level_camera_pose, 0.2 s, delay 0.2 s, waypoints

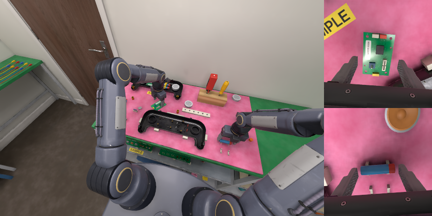R 371 673 278, 0 100 0, 96 0 -28, 76. L -25 661 560, 0 100 0, 62 0 -79, 75. Base. Camera 716, 0 80 61, 100 0 0
R593668320500600500596500472076 L494665390500600500562500421075 B500500500

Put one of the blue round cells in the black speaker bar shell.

R593668320500600500596500471053
